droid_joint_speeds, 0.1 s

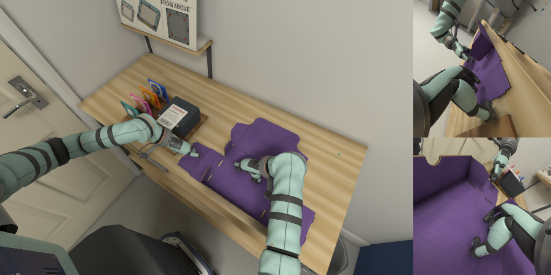R joints 54 12 -25 55 96 -98 -37, 531 -34 0, -3 -1 -100, -7 100 -1, 26, tips 13 12 90, 13 65 90, 5 37 61. L joints 21 43 -26 110 75 -64 -17, 455 166 13, 29 -2 -96, -38 92 -13, 29, tips 13 -11 91, 13 -68 91, 5 -36 62. Torso joints 290. Base. Camera 281 -133 646, 36 40 -84, 68 -73 -6

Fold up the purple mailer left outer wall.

[0.00, 0.00, 0.00, -0.01, 0.00, 0.00, -0.01, 0.66, 0.000, 0.000, 0.000, 0.000, 0.000, 0.000, 0.000, 0.000, 0.000, 0.00, -0.08, -0.05, -0.08, -0.08, 0.05, -0.05, 0.64, 0.000, 0.000, 0.000, 0.000, 0.000, 0.000, 0.000, 0.000, 0.000, 0.000, 0.000, 0.000, 0.00]
